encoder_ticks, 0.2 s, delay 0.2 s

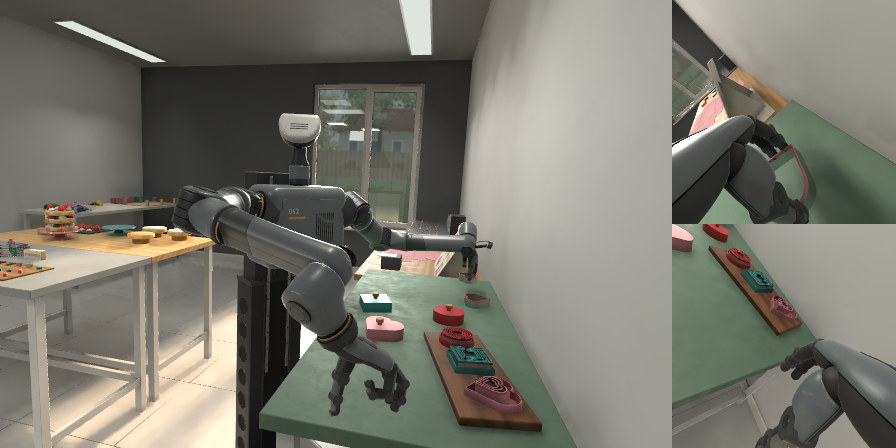R joints 79 63 -85 70 131 -57 -60, 665 -257 106, -1 -1 -100, 36 93 -1, 85, tips 17 -4 123, 28 97 125, 6 97 124, -13 40 67. L joints -30 54 39 88 23 -89 84, 184 809 77, 1 1 -100, 45 -89 -1, 68, tips 17 -4 124, 27 -89 125, 6 -89 125, -13 -40 63. Torso joints 668. Base. Camera 1103 -687 481, -77 62 -13, 62 78 5
2951,2763,1086,2846,3541,1405,1371,85,17,-4,123,28,97,125,6,97,124,-13,40,67,1706,2660,2492,3045,2313,1033,2999,68,17,-4,124,27,-89,125,6,-89,125,-13,-40,63,668,0,0,2048

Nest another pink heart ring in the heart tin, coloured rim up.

2951,2764,1086,2846,3541,1405,1371,85,17,-4,123,29,97,125,6,97,124,-13,40,66,1645,2638,2491,3264,2357,1074,2868,54,18,-15,124,27,-82,125,6,-83,124,-13,-41,58,667,0,0,2048
